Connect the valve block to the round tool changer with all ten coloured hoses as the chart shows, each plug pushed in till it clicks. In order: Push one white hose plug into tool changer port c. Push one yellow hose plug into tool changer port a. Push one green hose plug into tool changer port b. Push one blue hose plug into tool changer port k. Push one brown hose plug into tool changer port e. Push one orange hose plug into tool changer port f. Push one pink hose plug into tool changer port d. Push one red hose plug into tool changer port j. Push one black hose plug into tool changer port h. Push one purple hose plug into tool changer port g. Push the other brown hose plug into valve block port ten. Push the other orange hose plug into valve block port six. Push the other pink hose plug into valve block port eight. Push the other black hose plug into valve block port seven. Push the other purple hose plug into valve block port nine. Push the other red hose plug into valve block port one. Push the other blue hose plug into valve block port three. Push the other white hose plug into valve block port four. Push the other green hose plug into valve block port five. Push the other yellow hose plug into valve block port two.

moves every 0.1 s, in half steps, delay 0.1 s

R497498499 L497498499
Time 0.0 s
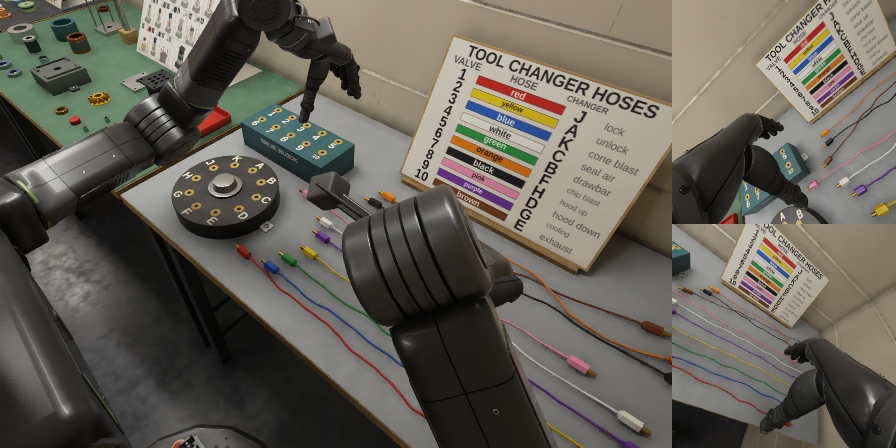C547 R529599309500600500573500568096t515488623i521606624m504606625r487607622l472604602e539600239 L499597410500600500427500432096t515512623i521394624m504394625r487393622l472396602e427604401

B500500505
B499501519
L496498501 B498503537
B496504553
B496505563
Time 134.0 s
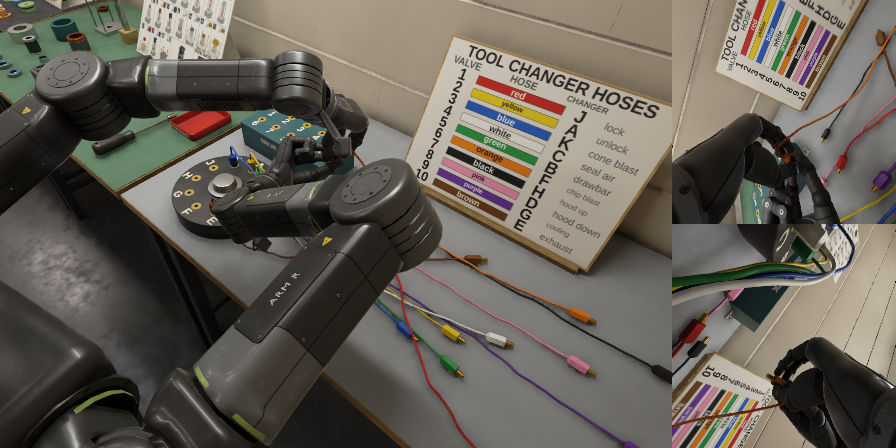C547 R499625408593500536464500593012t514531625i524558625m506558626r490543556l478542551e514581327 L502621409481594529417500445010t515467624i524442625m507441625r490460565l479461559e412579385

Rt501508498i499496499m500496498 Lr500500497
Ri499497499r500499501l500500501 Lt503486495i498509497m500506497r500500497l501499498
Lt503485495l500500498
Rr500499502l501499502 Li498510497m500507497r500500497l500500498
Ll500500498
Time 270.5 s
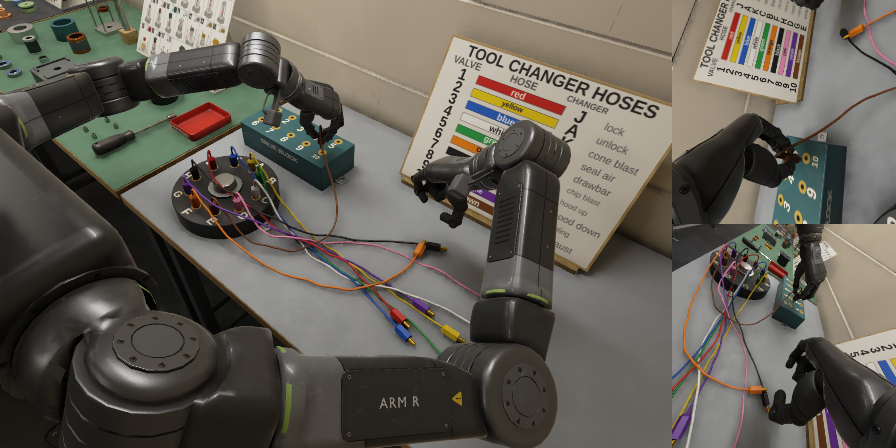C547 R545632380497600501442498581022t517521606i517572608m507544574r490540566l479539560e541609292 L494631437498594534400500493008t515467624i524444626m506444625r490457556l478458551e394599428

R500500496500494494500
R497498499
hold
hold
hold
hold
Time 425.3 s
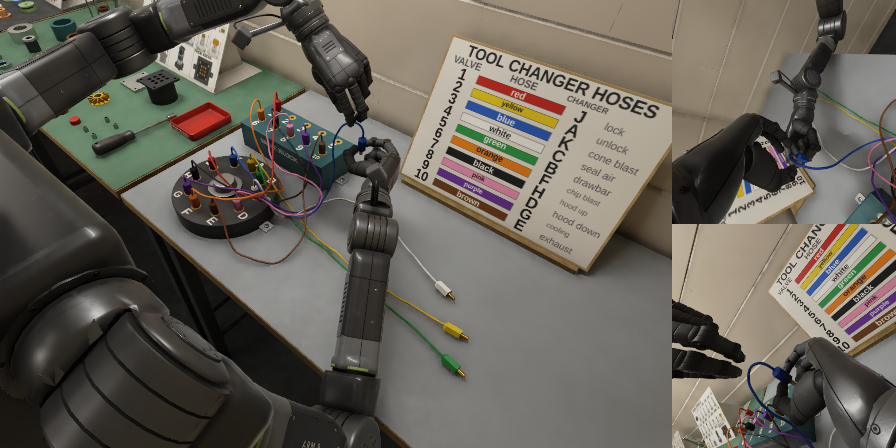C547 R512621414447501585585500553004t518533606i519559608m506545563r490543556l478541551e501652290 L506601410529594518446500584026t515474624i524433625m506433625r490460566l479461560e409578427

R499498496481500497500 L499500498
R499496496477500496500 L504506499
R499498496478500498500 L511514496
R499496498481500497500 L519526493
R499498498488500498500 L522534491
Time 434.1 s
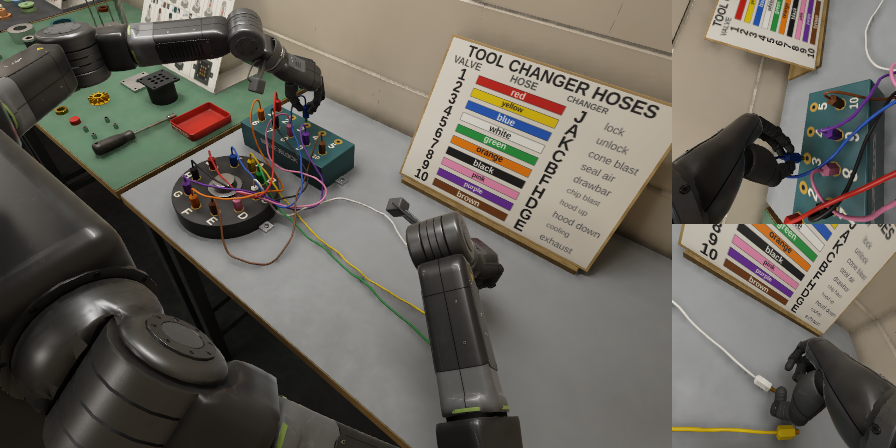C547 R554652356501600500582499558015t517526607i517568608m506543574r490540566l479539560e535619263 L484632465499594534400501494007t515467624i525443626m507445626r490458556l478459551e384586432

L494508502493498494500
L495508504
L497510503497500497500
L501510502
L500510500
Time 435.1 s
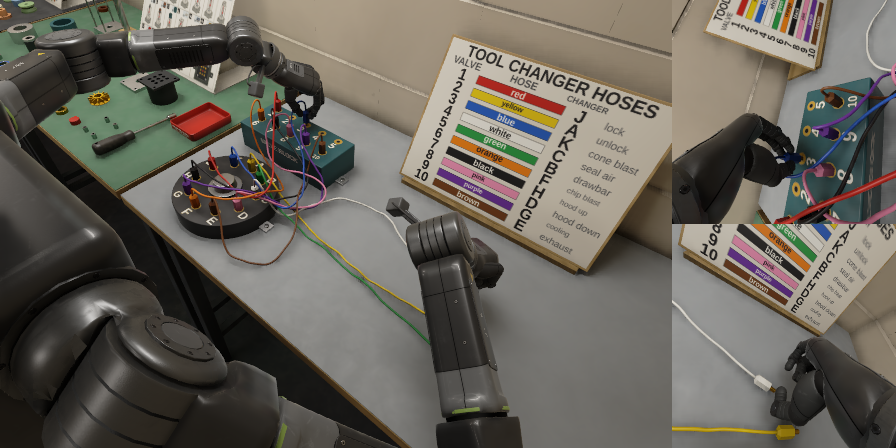C547 R554652356501600501582499558015t517526607i517568608m506543574r490540566l479539560e535619263 L484636465502595530400504493007t515467624i525443626m507445626r490458556l478459551e384589431

hold
R496506500498502501500 L497506499
R492516501498504501500 L497510499
R486530503499508503500 L496516500
R483538505501508502500 L496520500
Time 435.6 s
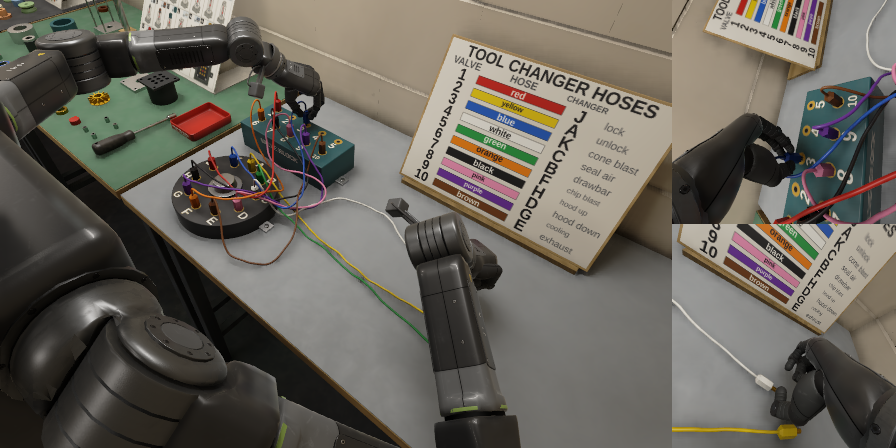C547 R553654356500600500583500556015t517526607i517568608m506543574r490540566l479539560e534621264 L484636465502595530400504493007t515467624i525444626m507445626r490458556l478459551e384589431

R486538503500506500500 L496524500
R492532501500504500500 L496528500
R496524501e498504501 L496530500
R499518503 L496526500
R501510502 L494526500
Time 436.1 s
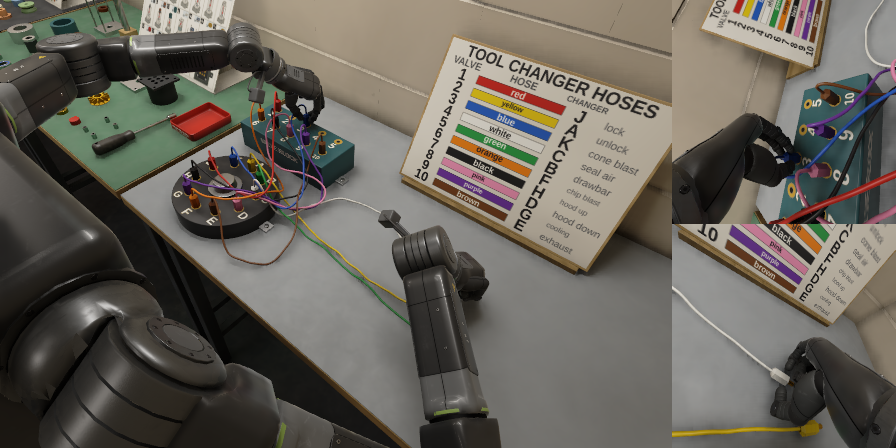C547 R551663356500600500585500553015t517526607i517568608m506543574r490540566l479539560e532624265 L484638465503595531400505493007t514466624i525444625m507446625r490458556l478459551e384591431

L494524502
L494520502
L494516502
L494512502
L496508501
L496506501
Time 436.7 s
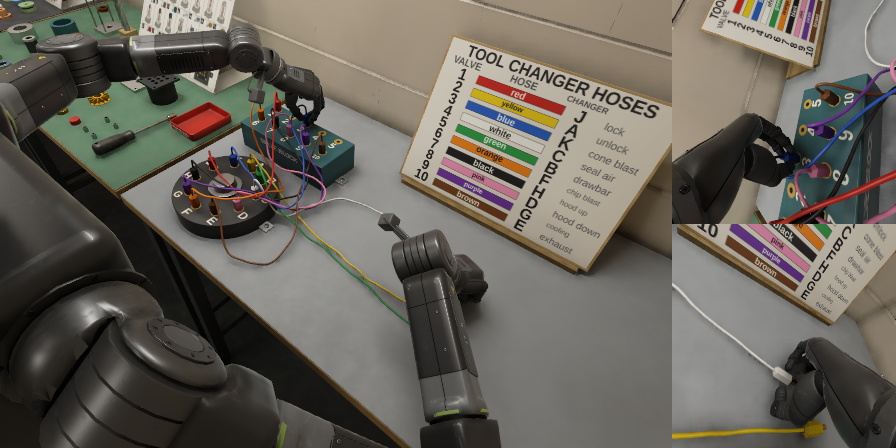C547 R551663356500600500585500553015t517526607i517568607m506543574r490540566l479539560e532624264 L484638465502595530400504493007t515466624i525444626m507445626r490458556l478459551e384591431

hold
hold
Rt501505500i501496501 L496498501
L496490501
Ri500495500 L496488501
Ri500495500
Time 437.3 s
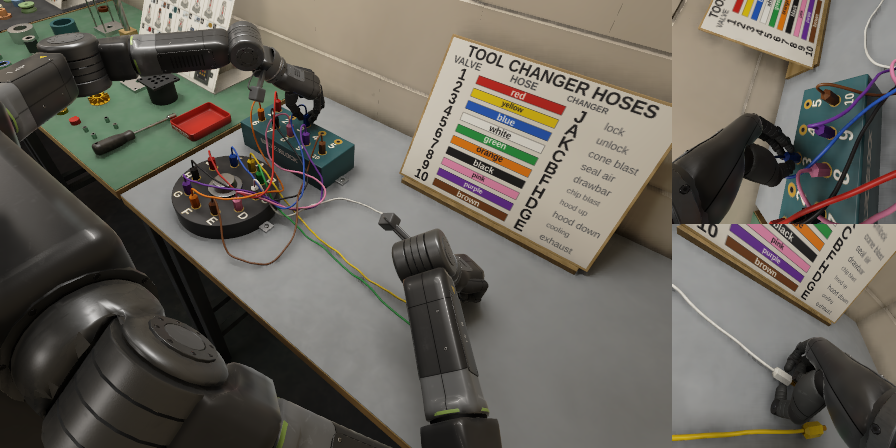C547 R551663357500600500585500553009t518530607i518564607m506543574r490540566l479539560e532624265 L484638465501596529400503493007t515466624i525443626m507445626r490458556l478459551e384590431

Rt500501500 L496490500
Rt500502500i501496501
Rt500499499i500499500l500500499
Rt500503498i500496498m500500498r500500498l500500498
Rt501507496i501493496m500500497r500500497l500500497
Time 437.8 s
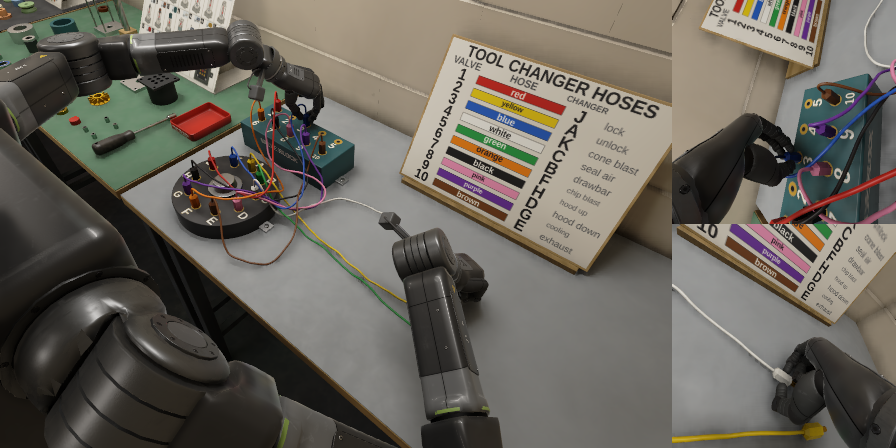C547 R551663357500600500585500553007t518530606i518561608m506543574r490540566l479539560e532624264 L484638465501595530400503493007t516466624i525443626m507445626r490458556l478459551e383590431

Rt501508496m500500497r500500497l501500497
Rt501509497i502492497m500500497r500500497
Rm500500497r500500497l501501498
Ri501492497m500500497r500500497l500500498
Rt501509496m500500497r500500497l500500498
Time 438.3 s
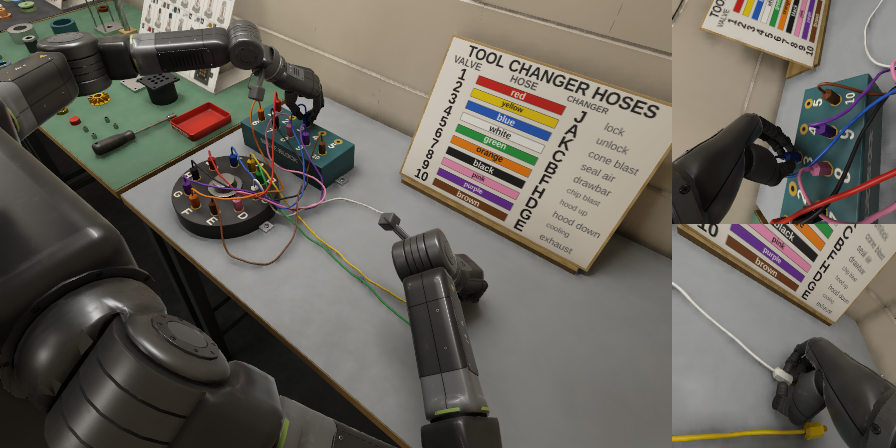C547 R551663357499600500585501553004t518533606i519559607m507543569r490540562l479540556e532624264 L484638465501595530400504493007t516466624i525442626m507445626r490458556l478459551e383590431

Ri501492497m500500497r500500497l500500498
R497494499 L497494499t501484495i497509497m499508496r500499500l500500501
R497486499m500500497r500501498l500501498 L497498499t500493498i499502499m499500498r500501502
R496474500 L497500499t499504499i500494499m500491499r500501505l501501505
R496464501 Lt499508500i501489500m500488500r500502509l501502508
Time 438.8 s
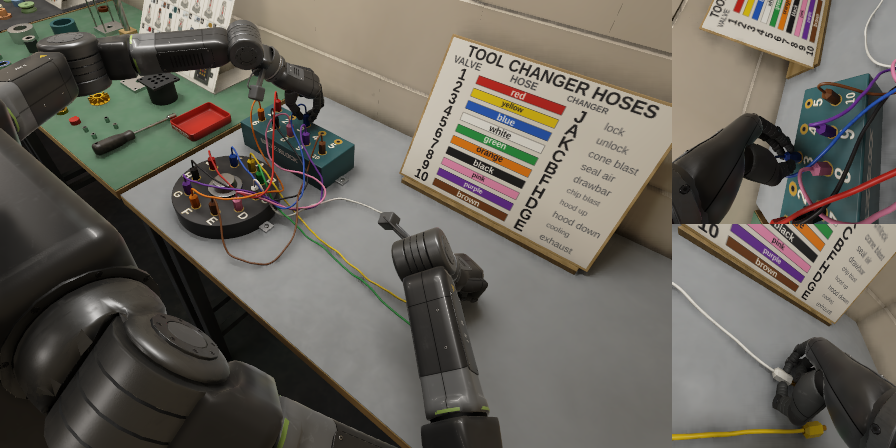C547 R551661357499600500585501553003t518533607i519559607m507543564r490541558l479541552e533624265 L484638466502595530400504493010t516466624i525440626m506443625r490459558l478459553e383590431

R492452507503500501500m500501499r499501499l500501499 Lt499509500i500491499m500488500r500501507
R485440517508500503500 L499504496t499508501i499495500m500494500
R476440527516502509500 Li498500500m500499500r500500502
R471450535527504513500m500501499r500501499l500500499 Lt499504500i499501500r500500501
R467464541533504517500 L497492499
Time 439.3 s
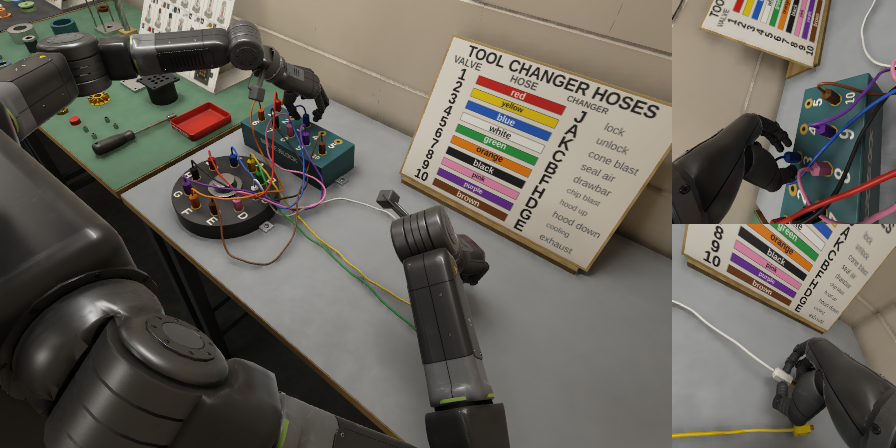C547 R548650361496600507585500552004t518533607i519559607m507544563r490542557l478542551e534623268 L484638465501595530400504493028t515475624i524432626m507432625r490460566l479461559e384590431

R466472544537504517500 L497482499
R467472546537504517500 L497464499
R468472545537506517500 L497446499500502500500t500501501
R468472545537504517500 L498432494500506500500e499466503
R468474545537504517500 L500430485502512499500t499500501
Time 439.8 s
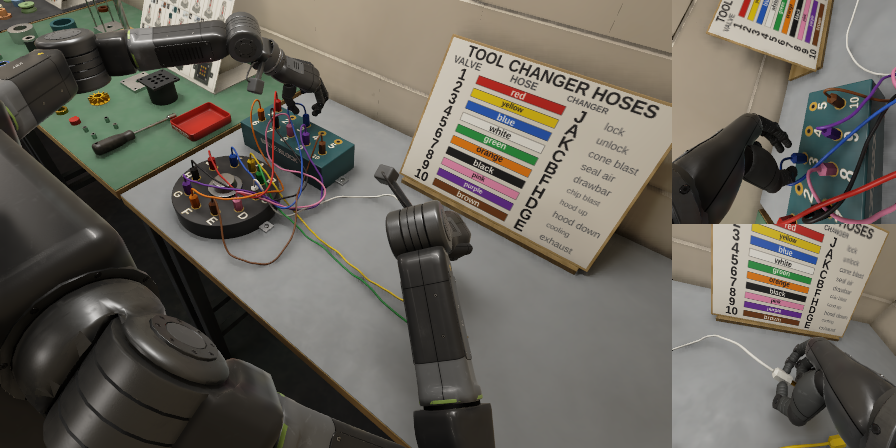C547 R539642375481590540588497548004t518533607i519559607m507545562r490542556l478542551e530629269 L484629465502595530400503495027t516475625i524433625m507433625r490460566l479461559e383586432

R467474546537504517500 L504438473502522499500t498501500
R466474544537504517500e475532512 L506452461503532501500
R467474546537504517500e473534513 L508460456503538501500t497502500
R467474546537504517500e468536517 L510470451501540502500t499500500
R467476546538506519500 L513472452500540500500t500499500
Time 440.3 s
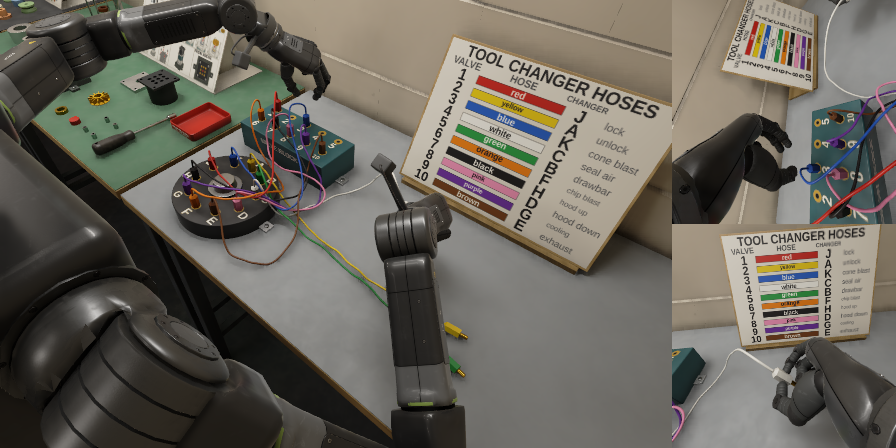C547 R531636387471569566590496544004t518533607i519559607m507545562r490542556l478542551e523637272 L486618456509595530402503520027t514475625i524433625m507433625r490460566l479461559e384583432

R467476546536506520500 L511470452500540500500
R467476546535504518500 L511470452502538499500t501499500
R467474548537504517500 L511470452502540499500
R467476548537504517500 L511470452503540501500
R467476548537506517500 L509470453503540501500
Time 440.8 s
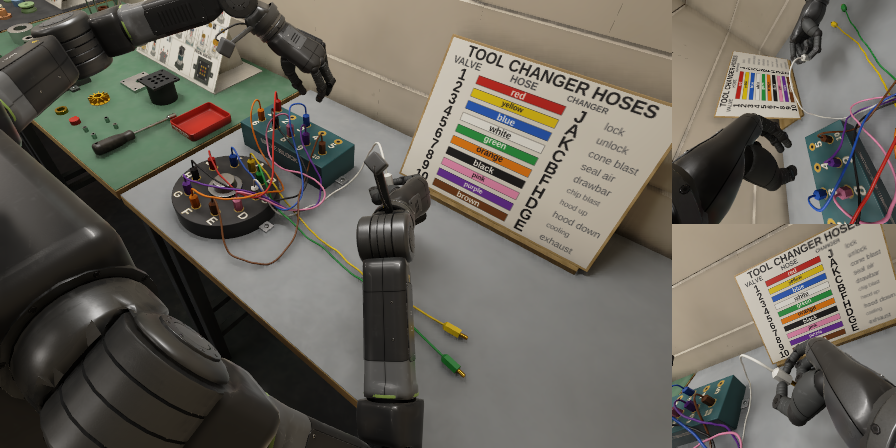C547 R523630399465544583592497540004t518533607i519559607m507545562r490542556l478542551e511647280 L489612446518594527413503549026t515474625i524433625m507433625r490460566l479461559e388582432

R465478546537506517500 L511468452502540499500
R465478546537506517500 L511470452500540500500e529484497
R467478546535504516500e435526541 L511468452500540500500e533484496
R471478540532504515500e452516536 L512470454503538501500
R478484530524504512500e464508527 L514470454503538501500
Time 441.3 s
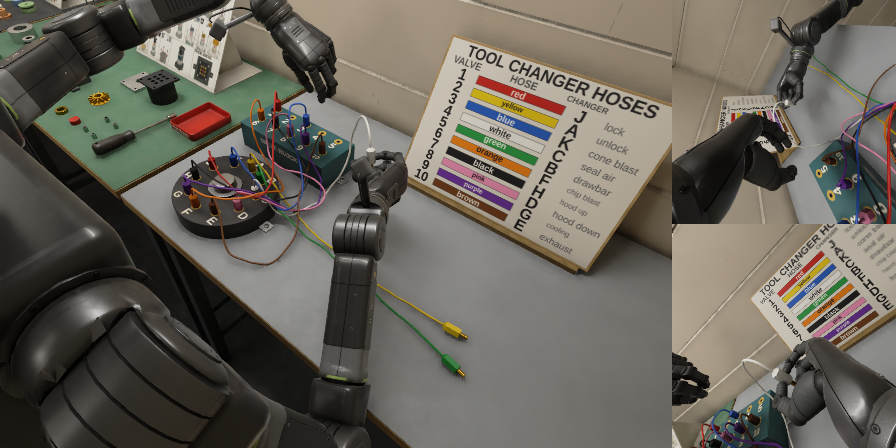C547 R515623411464512593593499536004t518533607i519559607m507545562r490542556l478542551e495655290 L492605435527594521434502576026t515474625i524433625m507433625r490460566l479461559e395579431

R484490519516502509500 L514470454503540501500
R491492510510500504500 L518472448502538499500
L529482437500536500500
L542494432501526502500
Rt502509495i500493497r500501500 L549506435501514502500
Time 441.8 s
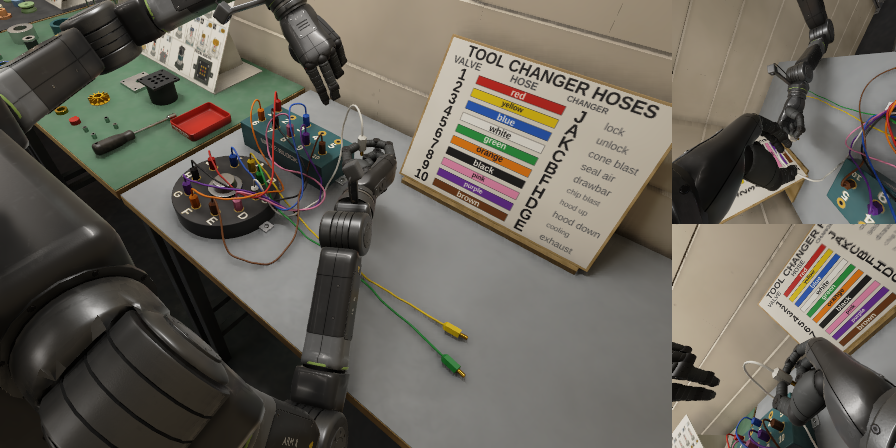C547 R512621415465500594594500535004t518533607i519559607m507545562r490542556l478542551e491655292 L499599420532594512463500593026t515474625i524433625m507433625r490460566l479461559e406577428

L546514447
L533514463
L518506480
L505502491
hold
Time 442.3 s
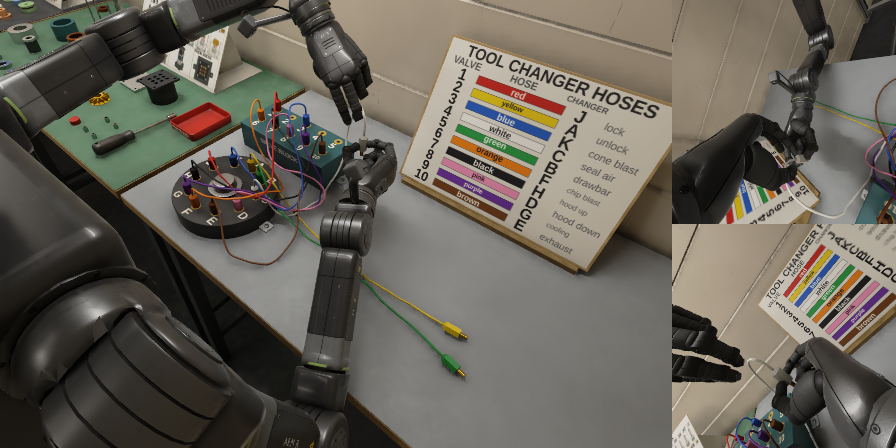C547 R513621415465500594594500535004t519533607i518559607m507545562r490543556l478542551e491655292 L506602412532594512465500594026t515474625i524433625m507433625r490460566l479461559e413578425

L497498499
hold
hold
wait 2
L503506497e500494500
L509514494500502500500e507500497
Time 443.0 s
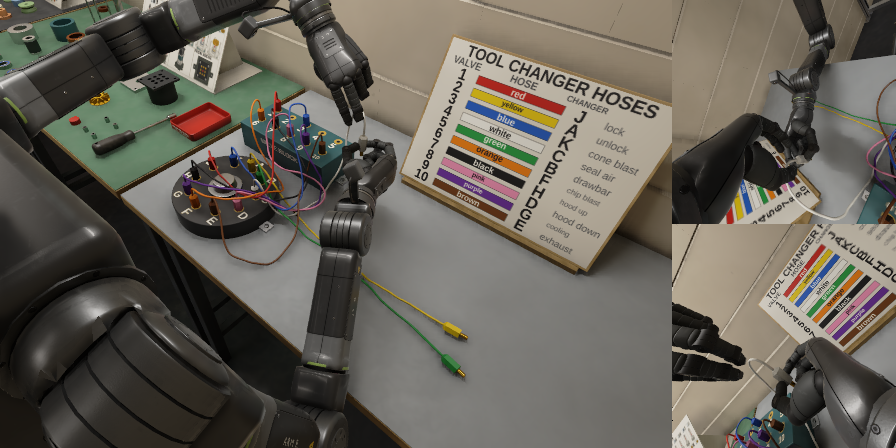C547 R513621415465500594594500535004t519533607i518559607m507545562r490543556l478542551e491655292 L506602412532594512465500593026t515474625i524433625m507433625r490460566l479461559e413578425

L517526493
L522532491
L521534494
L516530498
L511528500
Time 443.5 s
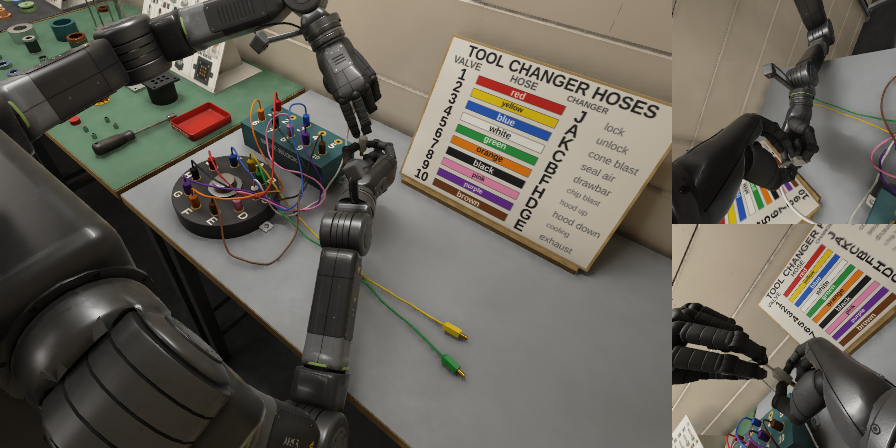C547 R513621415465500594594500535004t519533607i518559607m507545562r490543556l478542551e491656292 L511609411532594512465500594026t515474625i524433625m507433625r490460566l479461559e417581423

L509526501
L507522501
L504516500
L502510499
hold
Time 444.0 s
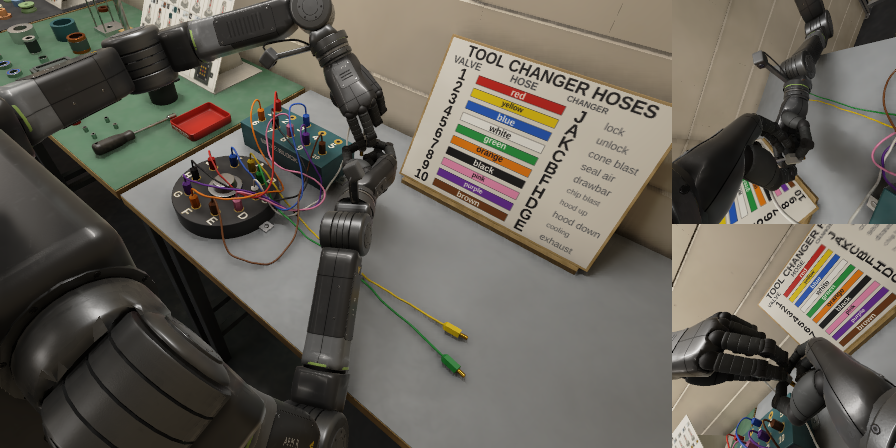C547 R513621415465500594594500535004t519533607i518559607m507545562r490543556l478542551e491656292 L513615411532594512465500594026t515474625i524433625m507433625r490460566l479461559e418584422

hold
Lt500496500i500503500m500503500
Lt500494500i500505500m500505500
Lt500494500i500505500m500506500
Lt500494500i500505500m500506500
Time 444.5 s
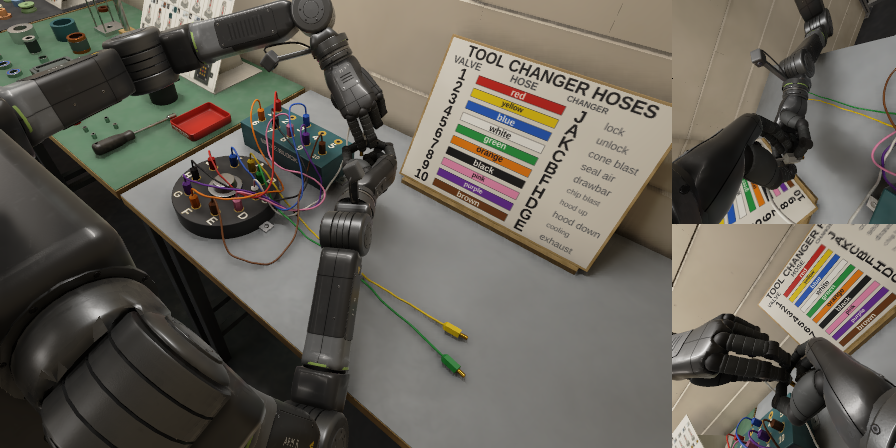C547 R513621415465500594594500535004t519533607i518559607m507545562r490543556l478542551e491656292 L513615411532594512465500594019t515470625i524436625m507436626r490460566l479461559e418584422

Lt500499500i500505500m500506500
Li500505500m500506500
Li500505500m500501499
Li500505500
Li500506500
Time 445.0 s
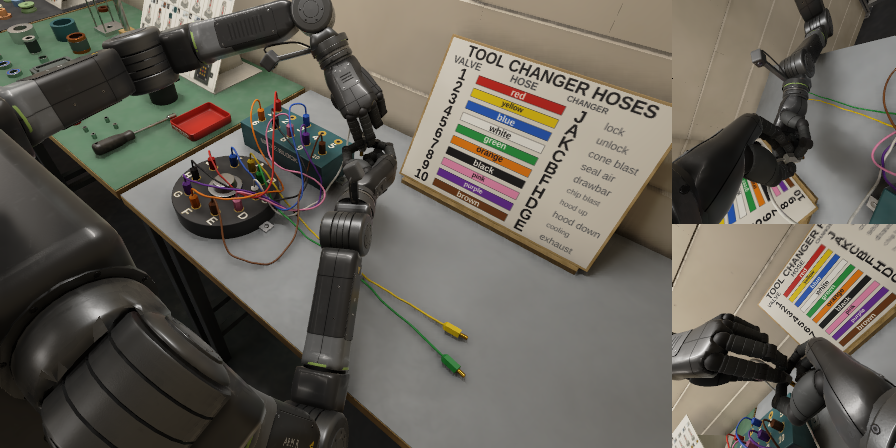C547 R513621415465500594594500535004t519533607i518559607m507545562r490543556l478542551e491656292 L513615411532594512465500594012t515470625i524443626m507441626r490460566l479461559e418584422

Lt500493498i499502499m500504499
Lt501486496i498504498m499507498r500500497l500500498
Lt501484495i498505497m499508497
Lm499507497r500500497l501500497
Lt502486496i499506497r500500497
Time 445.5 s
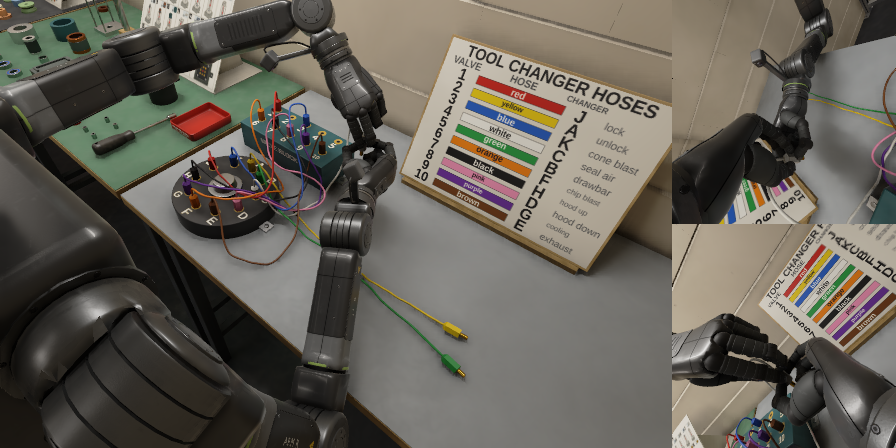C547 R513621415465500594594500535004t519533606i518559607m507545562r490543556l478542551e491656292 L513615411532594512465500594009t515467624i524444625m506442625r490460563l479461557e418584422

Lt502487496r500500497l501499498
Rt500509495i501493498 Lr500500497l500500498
hold
Lr500500497l500500498
Rt500505497i501496498
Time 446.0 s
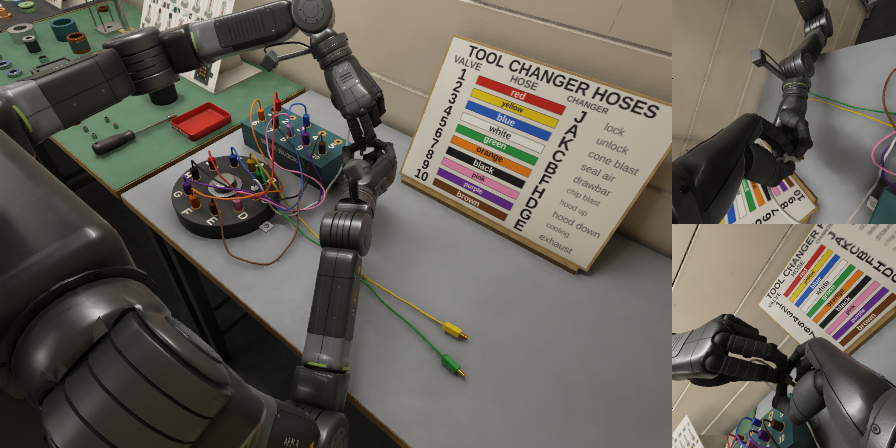C547 R513621415465500594594500535004t518533606i518559608m507545562r490543556l478542551e491656292 L513615411532594512465500594008t515467624i524445625m506442625r490460559l479460554e418584422

Rt501500500i500499499 Lt501488496m500507497r500499498l500499498
Rt501499500i500500499
Rt501498500i500501499
Rt500497500i500502500 Lr499499499l500499499
Rt500497500i500502500
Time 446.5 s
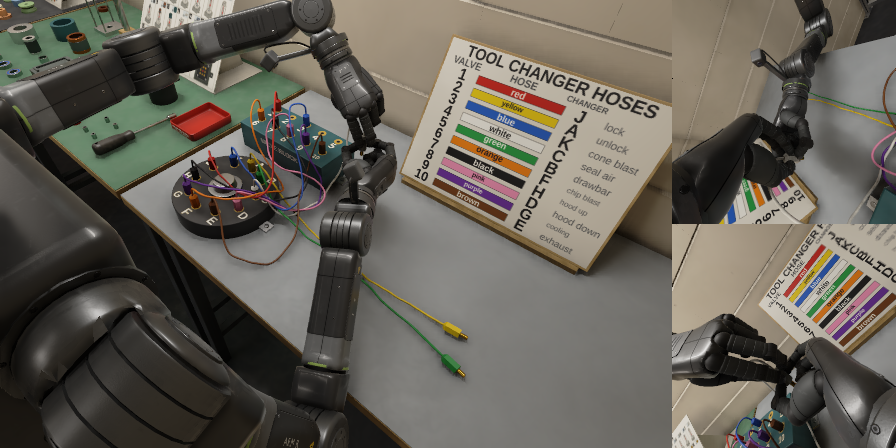C547 R513621415465500594594500535008t519530607i518562607m507545562r490543556l478542551e491656292 L513615411532594512465500594008t516467624i524445625m506442625r490459557l478459552e418584422

Rt499491500i499509500m500499504r500498503l500499503
Rt498491501i498511500m500498507r500497504 Lt500488497m500508497r500499499l500499499
Rm500499508r500498506l501498506
Rt498498499m500500506r500499505
Rt499500499m500500505r500499503l500500503
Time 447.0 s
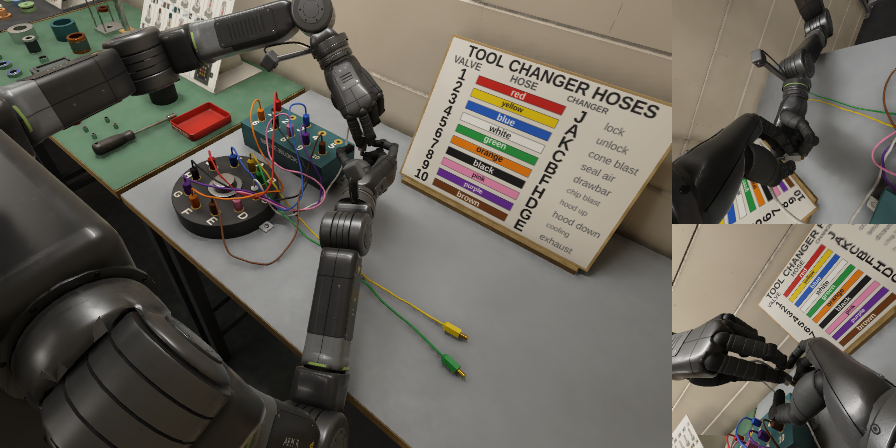C547 R513621415465500594594500535022t517521607i517573608m507544571r490540562l478539556e491656292 L513615411532594512465500594008t516467624i524445625m506443626r490458556l478458551e418584422

Rr500500502l500500502
Rr500500502
hold
Rr500500502l501500501
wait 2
Rl500500501 Lt499488496i499505499m500508496r500499500
R500498494 L499492498
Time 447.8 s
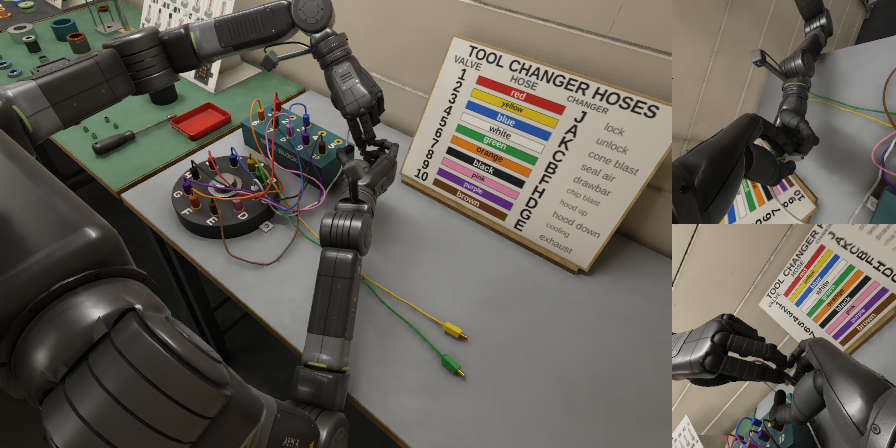C547 R513621415465500594594500535022t517521606i517573608m507543574r490540566l479539559e491656292 L513615411532594512465500594008t516467624i524445625m506443626r490458556l478458551e418584422

R504500483 L499482498
R511502468 L497470499
R517502452 L498460501
R521504440495500498500 L494462507502494499500
R523506433489500494500 L491476516502484499500
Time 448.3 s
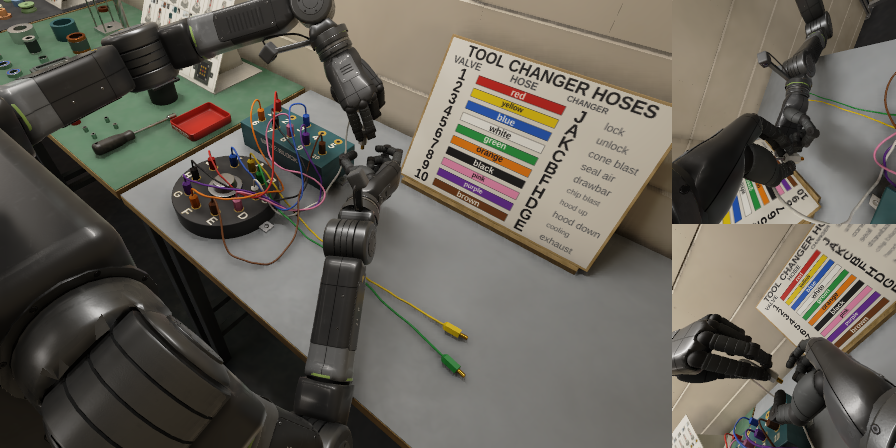C547 R515622408465500594594500535022t517521606i517573608m507543574r490540566l479539560e494656284 L513610412532594512465500594008t515467624i524445625m507443625r490457556l478458551e418581422

R524510430480498488500 L485492527502474499500e470488516
R526512429472494483500 L481502538500466500500
R527512427465494482500t501504500i501495500 L477504546500462500500
R527512427462494481500t500503499i500497499r500500499l500500499e587432420 L478508548500460500500
R527512427464494480500t500502500i500499500r500501500l500499500e579426423 L478506548502460499500
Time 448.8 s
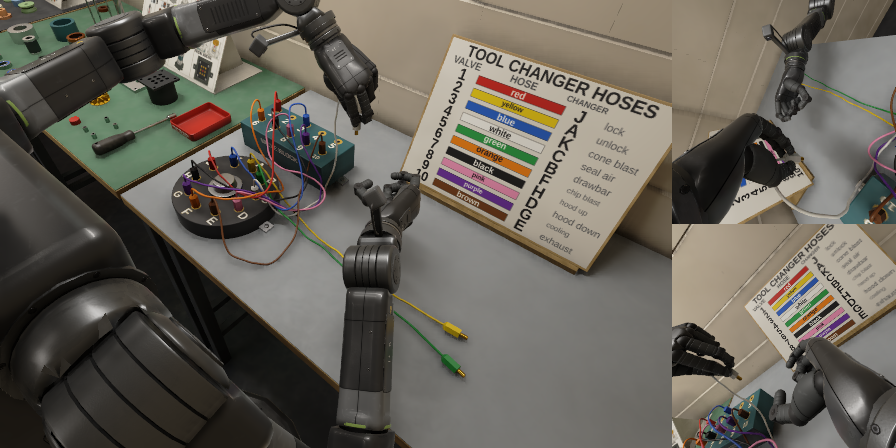C547 R522626391464524590593498537019t517523606i517571607m507543574r490540566l479539560e511646265 L509609421528594520443499582008t515467624i524445625m507443625r490457556l478458551e409580427

R527512427464494480500t500499500i500499500e574418425 L477506546502460499500
R525514428462494481500t500503499i501495499m500500499r500500499l500500499e563418432 L475508546502460499500
R525514428462494481500t500501500i500500501m500500501r500499500l501500500 L476506548502460499500
R526514429464494480500t500503499i500497499m500500499r500500499l501501499 L476508548502460499500
R526514429464494480500t500500501i499501501m500500501r500500501l500500501 L478506548502460499500
